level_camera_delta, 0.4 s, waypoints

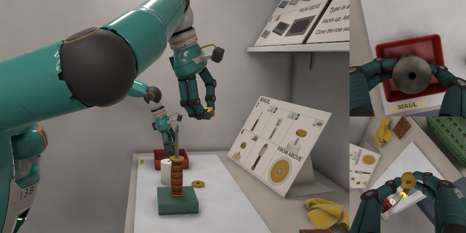R 70 123 690, 33 93 16, -53 32 -78, 21, tips 0 -20 145, 12 18 146, -12 18 146. L -6 383 1208, 34 94 -5, -13 -1 -99, 47, tips 0 38 135, 12 -24 128, -12 -27 128. Base. Camera 1247, 0 20 98, 100 0 0

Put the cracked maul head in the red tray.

R500499500500500500485t500521491i500483494m500484494 L500506499500500500485t500489497i500506497m500507497 B500500500
